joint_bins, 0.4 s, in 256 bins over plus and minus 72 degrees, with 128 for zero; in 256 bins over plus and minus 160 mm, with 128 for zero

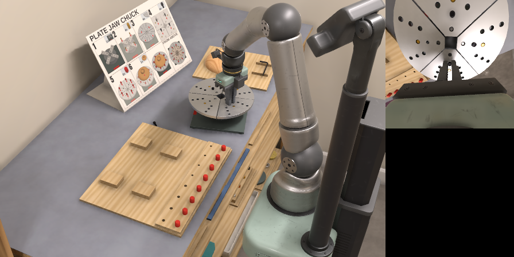R joints 22 15 -21 120 8 46 155, 355 -270 98, 0 0 -100, -39 -92 0, 8. Torso joints 479. Base. Camera -130 1112 1205, 32 -70 -65, -91 -42 0

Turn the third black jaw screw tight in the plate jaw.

134 128 135 128 126 128 89 50 128 128 128 128
